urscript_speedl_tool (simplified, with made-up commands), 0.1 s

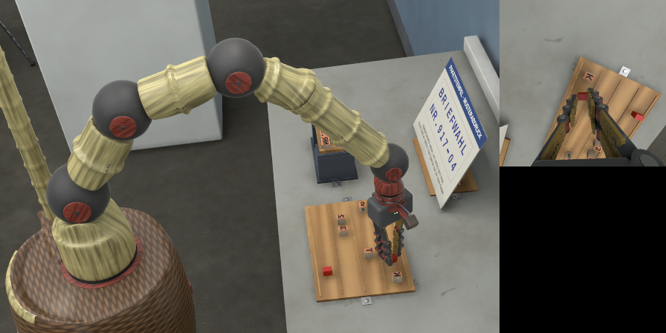R 162 1335 1219, 1 100 0, -88 1 -47, 21. Camera 1385, -8 64 76, 99 13 0

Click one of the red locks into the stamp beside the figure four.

speedl(in_tool([-0.140, -0.029, -0.122, 0.00, 0.00, 0.00]), a=5)
rq_move(234)
